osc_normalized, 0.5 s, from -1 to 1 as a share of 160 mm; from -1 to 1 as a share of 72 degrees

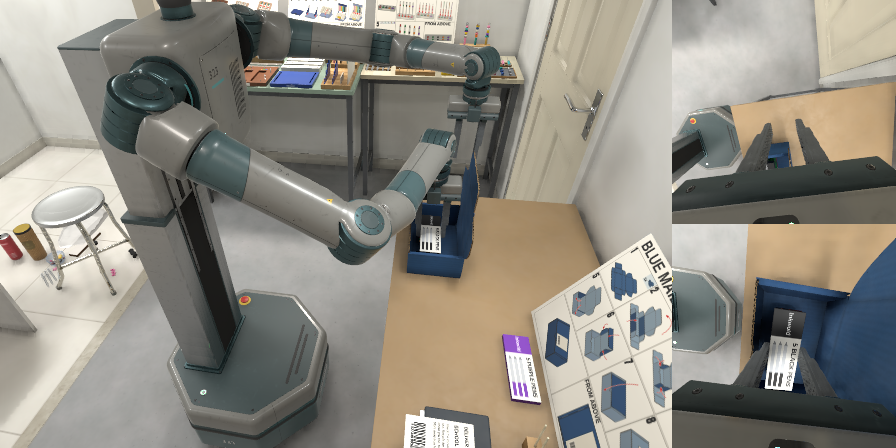R 604 57 839, 4 0 -100, 100 0 4, 52. L 685 278 956, 0 4 -100, 100 0 0, 44. Base. Camera 540 -838 1590, -16 75 -64, 98 18 -4

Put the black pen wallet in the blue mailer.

[0.000, 0.000, -0.054, -0.002, 0.003, 0.000, -0.05, 0.000, 0.000, 0.000, 0.000, 0.000, 0.000, 0.32, 0.000, 0.000, 0.000]
